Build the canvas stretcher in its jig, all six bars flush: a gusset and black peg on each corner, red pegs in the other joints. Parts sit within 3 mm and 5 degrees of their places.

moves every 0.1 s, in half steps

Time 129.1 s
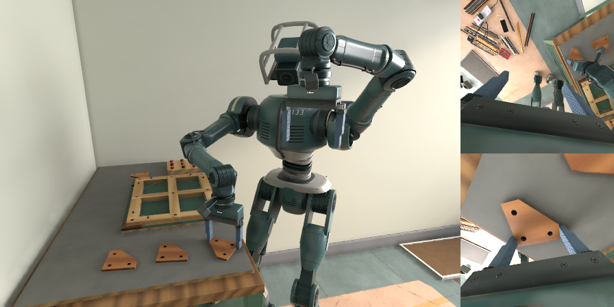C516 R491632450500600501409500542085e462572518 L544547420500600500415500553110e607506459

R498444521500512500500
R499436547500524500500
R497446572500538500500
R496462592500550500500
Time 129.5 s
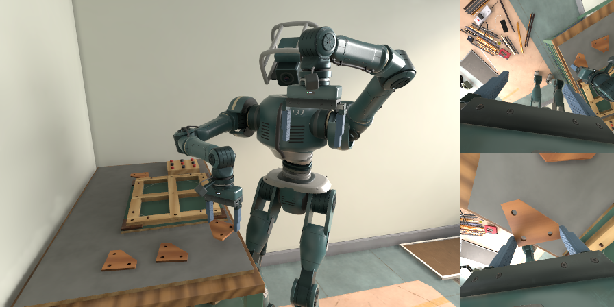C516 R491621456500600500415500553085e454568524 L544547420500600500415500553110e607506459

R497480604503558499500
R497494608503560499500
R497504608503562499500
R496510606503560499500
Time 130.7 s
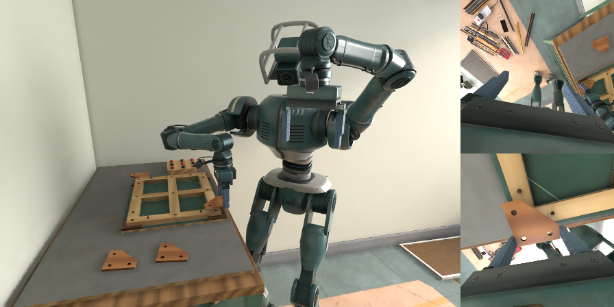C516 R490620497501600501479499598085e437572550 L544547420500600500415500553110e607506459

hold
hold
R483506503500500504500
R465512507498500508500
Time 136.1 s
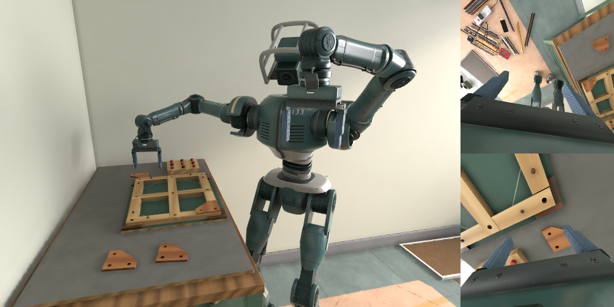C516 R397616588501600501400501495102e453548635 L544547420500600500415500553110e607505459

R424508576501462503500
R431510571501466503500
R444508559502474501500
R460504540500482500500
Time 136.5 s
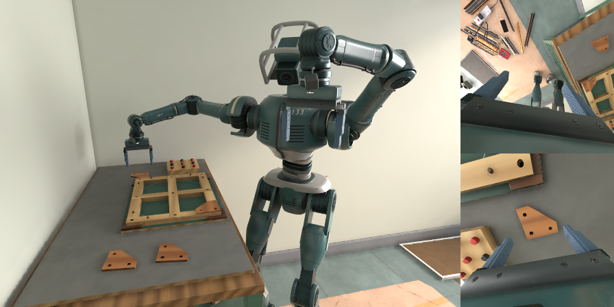C516 R384618601501600501403501475102e450548632 L544547420500600500415500553110e607505459

R479502521500488500500
R491502509
hold
hold
R500500500
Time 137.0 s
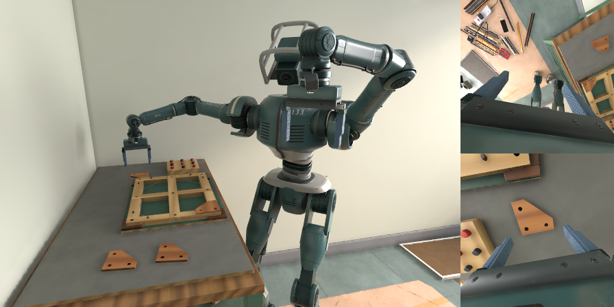C516 R381618604501600501405501470102e449549631 L544547420500600500415500553110e607505459

hold
hold
R501524503
R503546504e498512499
R501552503e496512496
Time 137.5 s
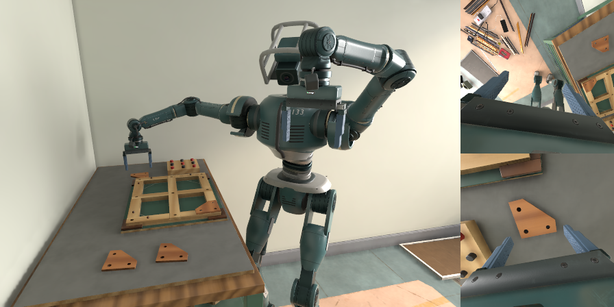C516 R382625604501600501405501470102e449550631 L544547420500600500415500553110e607505459

R500546500
R502536501
R500524500
R500512500
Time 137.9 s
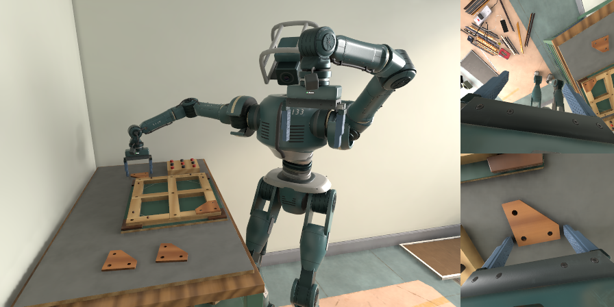C516 R382631605501600501405501470102e448551629 L544547420500600500415500553110e607505459

R500504500
hold
hold
R500500500500500500460
R500500500500500500460
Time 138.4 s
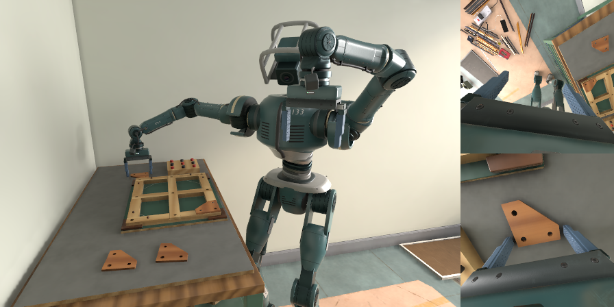C516 R382631605500600501405501470097e448551629 L544547420500600500415500553110e607505459

R500500500500500500460
R500500500500500500460
R500500500500500500490
R500500500500500500490
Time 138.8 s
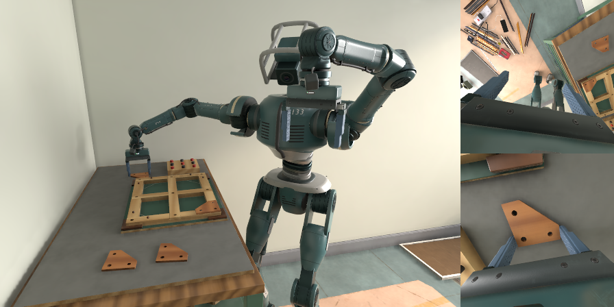C516 R382631605500600501405501470086e448551629 L544547420500600500415500553110e607505459

R500490500500500500490
R500472500
R501454494500494500500
R502446483500482500500
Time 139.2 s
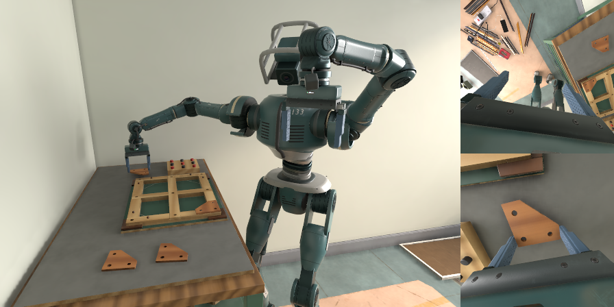C516 R382626604500600501405500468085e449550630 L544547420500600500415500553110e607505459

R503450468500468500500
R505462453500454500500
R505476445500442500500
R506486443500436500500
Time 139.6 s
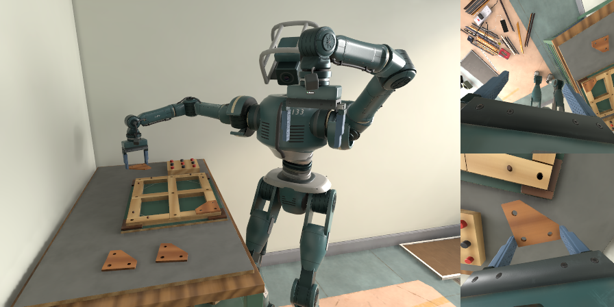C516 R383617593500600501424501435085e448550629 L544547420500600500415500553110e607505459

R506494443500434500500
R506498443501434498500
R506500443500434500500
R506502443500432500500
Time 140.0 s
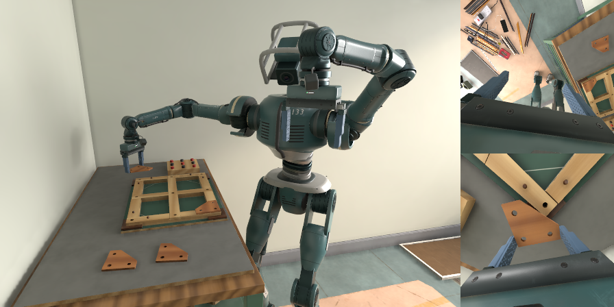C516 R384617581500600501465501406085e444552625 L544547420500600500415500553110e607505459

R506506443500434500500
R506508443500436500500
R505508449500442500500
R505508460500454500500
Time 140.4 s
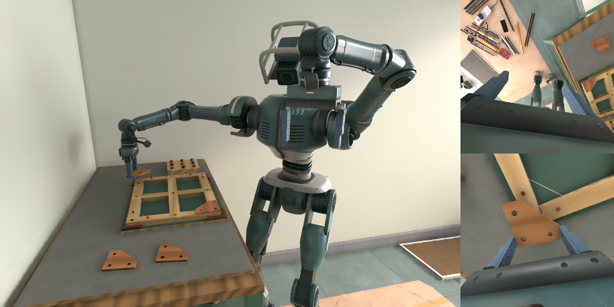C516 R385619569500600501511501401085e440554619 L544547420500600500415500553110e607505459

R503508472498470499500
R501504485498484499500
R501502494500494500500
R501500498
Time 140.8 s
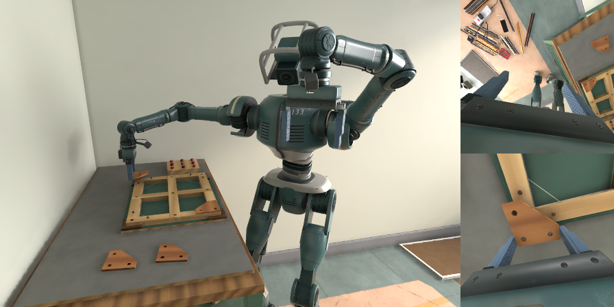C516 R386619566500600501522501402085e439555617 L544547420500600500415500553110e607505459

R500500500500500500500
hold
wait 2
R518504496502498496500
R533510492503498490500
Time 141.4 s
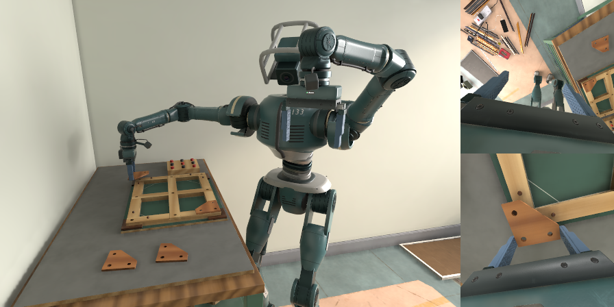C516 R387620566501600501522501403085e439555617 L544547420500600500415500553110e607505459

R536514491504498488500
R529514492503498490500
R518512496501500494500
R508510497
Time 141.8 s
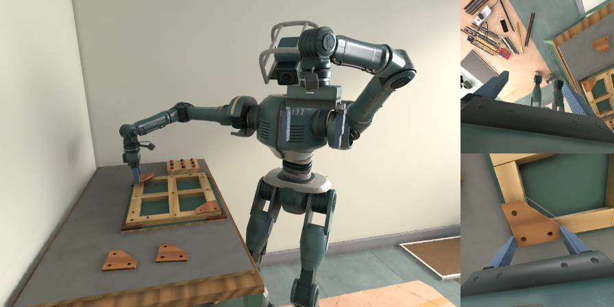C516 R393623564508600503523501403085e439555617 L544547420500600500415500553110e607505459

R501510498
R500510500
hold
R501502503500500504500
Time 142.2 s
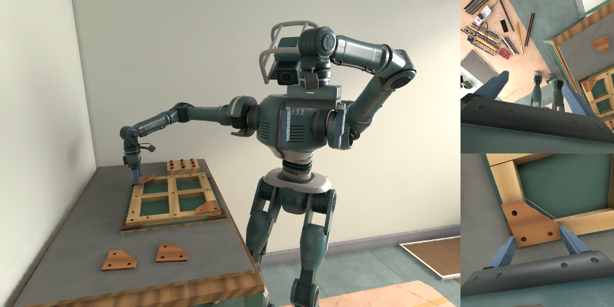C516 R393624564509600503523501403085e439555616 L544547420500600500415500553110e607505459

R501502503498500508500
R502502501497500510500
R504502497497500510500
R504500496498502508500
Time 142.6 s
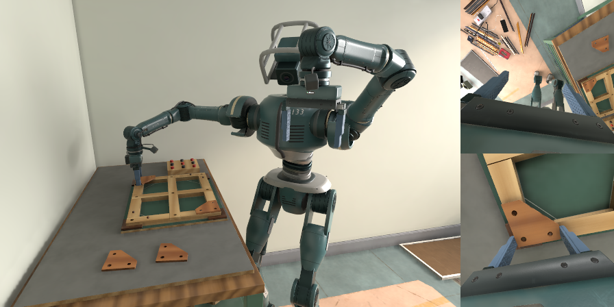C516 R394625564502600502523501403085e440554619 L544547420500600500415500553110e607505459

hold
hold
R498502499
R497504501
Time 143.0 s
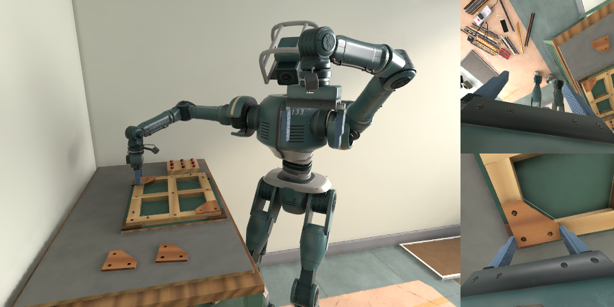C516 R394625564500600501522501402085e441554620 L544547420500600500415500553110e607505459

hold
hold
R499502502500500500517
hold
